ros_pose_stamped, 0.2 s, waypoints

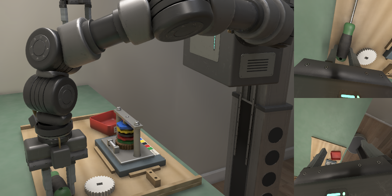R 530 -240 1169, 0 0 -100, -71 -70 0, 110. L 617 358 874, 0 0 -100, -97 -23 0, 33. Camera 589 906 1239, -26 -92 -30, -96 27 0
right_pose: {position: {x: 0.5296, y: -0.2401, z: 1.1685}, orientation: {x: -0.922, y: 0.386, z: 0.001, w: 0.002}}
right_gripper: {position: 0.1100}
left_pose: {position: {x: 0.6167, y: 0.3575, z: 0.8740}, orientation: {x: -0.786, y: 0.619, z: -0.001, w: 0.001}}
left_gripper: {position: 0.0326}

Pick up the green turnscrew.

left_pose: {position: {x: 0.6169, y: 0.3576, z: 0.8868}, orientation: {x: -0.783, y: 0.622, z: 0.000, w: 0.001}}
left_gripper: {position: 0.0286}
